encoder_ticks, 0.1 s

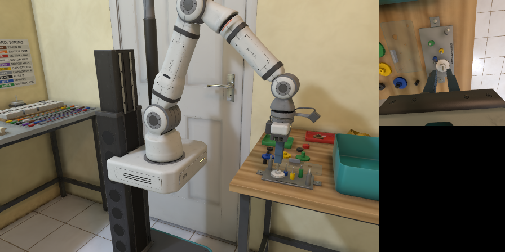R joints 2 16 119 0 45 -3, 493 -12 891, 0 0 -100, 1 -100 0, 22. Torso joints 405. Base. Camera 594 -821 1236, -44 85 -29, 89 45 -2
2068,2228,3405,2052,2562,2016,22,405,0,0,2048

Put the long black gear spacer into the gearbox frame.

2026,2191,3428,2052,2578,2057,22,405,0,0,2048
